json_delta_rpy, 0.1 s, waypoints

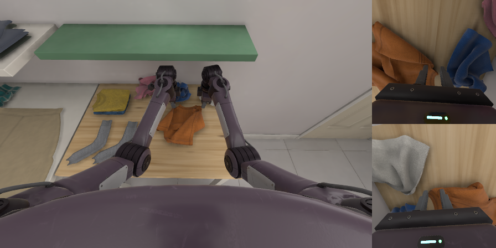R 619 -97 58, 9 5 -99, -100 4 -9, 30. L 623 68 56, 9 -6 -99, 100 0 9, 30. Base. Head 0 58. Camera 126 0 640, 53 0 -85, 0 -100 0

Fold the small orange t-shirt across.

{"right": {"position": {"x": -50.4, "y": -42.4, "z": 16.3}, "rotation": {"roll": 2.9, "pitch": -5.3, "yaw": -20.7}}, "left": {"position": {"x": -51.5, "y": 39.8, "z": 17.8}, "rotation": {"roll": -3.0, "pitch": -5.1, "yaw": 20.3}}, "base": {"forward": -0.9, "left": 0.0, "turn_left": 0.0}, "head": {"pan": -0.2, "tilt": 0.0}}
